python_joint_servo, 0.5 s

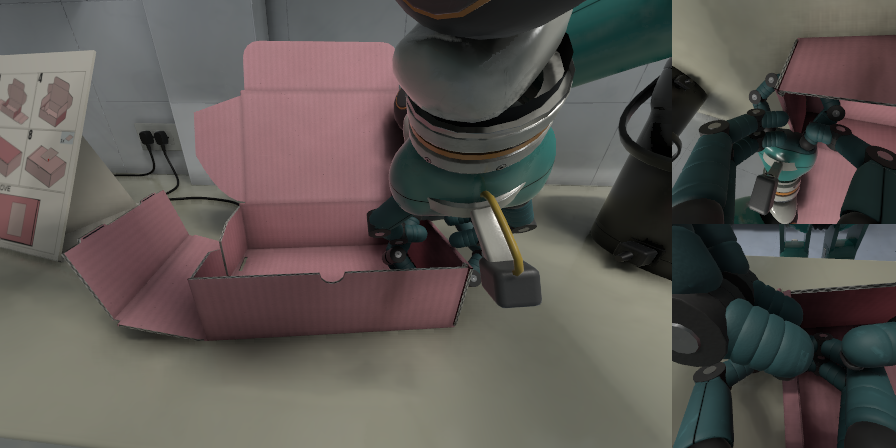R joints 88 30 -95 58 125 -100 -52, 410 -118 18, -65 -3 -76, -5 100 0, 4, tips 0 -8 126, 12 14 129, -12 14 130. L joints 114 23 -105 114 45 -59 43, 421 -114 89, 59 -31 -74, 17 95 -27, 18, tips 0 31 129, 12 -4 130, -12 -4 131. Torso joints 487. Base. Head 0 27. Camera 199 0 214, 89 0 -46, 0 -100 0
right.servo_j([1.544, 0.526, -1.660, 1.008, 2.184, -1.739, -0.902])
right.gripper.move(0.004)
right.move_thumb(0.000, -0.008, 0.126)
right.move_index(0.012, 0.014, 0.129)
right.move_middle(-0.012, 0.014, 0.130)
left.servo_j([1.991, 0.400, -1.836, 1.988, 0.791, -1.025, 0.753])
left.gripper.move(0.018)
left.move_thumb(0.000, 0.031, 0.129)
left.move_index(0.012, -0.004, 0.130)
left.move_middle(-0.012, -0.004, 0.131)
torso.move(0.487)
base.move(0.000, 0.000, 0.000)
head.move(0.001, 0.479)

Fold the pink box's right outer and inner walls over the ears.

right.servo_j([1.539, 0.482, -1.676, 0.956, 2.182, -1.787, -0.927])
right.gripper.move(0.000)
right.move_thumb(0.000, -0.005, 0.124)
right.move_index(0.012, 0.010, 0.128)
right.move_middle(-0.012, 0.010, 0.128)
left.servo_j([1.961, 0.382, -1.848, 1.972, 0.755, -1.031, 0.764])
left.move_index(0.012, -0.004, 0.131)
